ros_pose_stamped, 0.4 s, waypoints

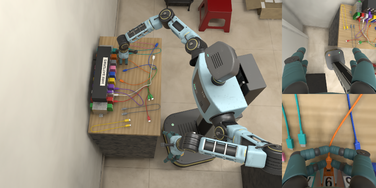R 437 -488 816, 4 -1 -100, 26 97 0, 0, tips 19 -5 109, 19 7 109, -19 11 108, -19 -13 108. L 344 227 1154, 29 -21 -93, -21 -97 15, 112, tips 19 66 131, 19 -66 131, -19 -66 131, -19 66 131. Base. Camera 522 477 2435, -8 -39 -92, -97 22 -1
right_pose: {position: {x: 0.4375, y: -0.4878, z: 0.8158}, orientation: {x: 0.130, y: 0.991, z: -0.003, w: 0.019}}
right_gripper: {position: 0.0000}
right_thumb: {thumb_x: 0.0186, thumb_y: -0.0054, thumb_z: 0.1087}
right_index: {index_x: 0.0186, index_y: 0.0071, index_z: 0.1088}
right_middle: {middle_x: -0.0186, middle_y: 0.0113, middle_z: 0.1083}
right_ring: {ring_x: -0.0186, ring_y: -0.0126, ring_z: 0.1082}
left_pose: {position: {x: 0.3440, y: 0.2269, z: 1.1538}, orientation: {x: 0.979, y: -0.093, z: 0.158, w: 0.092}}
left_gripper: {position: 0.1117}
left_thumb: {thumb_x: 0.0186, thumb_y: 0.0661, thumb_z: 0.1310}
left_index: {index_x: 0.0186, index_y: -0.0661, index_z: 0.1310}
left_middle: {middle_x: -0.0186, middle_y: -0.0661, middle_z: 0.1310}
left_ring: {ring_x: -0.0186, ring_y: 0.0661, ring_z: 0.1310}
base: {forward: 0.0000, left: 0.0000, turn_left: 0.000}

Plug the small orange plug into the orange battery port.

right_pose: {position: {x: 0.4383, y: -0.4875, z: 0.8152}, orientation: {x: 0.130, y: 0.991, z: -0.003, w: 0.022}}
right_thumb: {thumb_x: 0.0186, thumb_y: -0.0002, thumb_z: 0.1051}
right_index: {index_x: 0.0186, index_y: -0.0009, index_z: 0.1030}
right_middle: {middle_x: -0.0186, middle_y: 0.0042, middle_z: 0.1038}
right_ring: {ring_x: -0.0186, ring_y: -0.0054, ring_z: 0.1036}
left_pose: {position: {x: 0.3443, y: 0.2269, z: 1.1537}, orientation: {x: 0.979, y: -0.093, z: 0.157, w: 0.093}}
base: {forward: 0.0002, left: 0.0000, turn_left: 0.000}
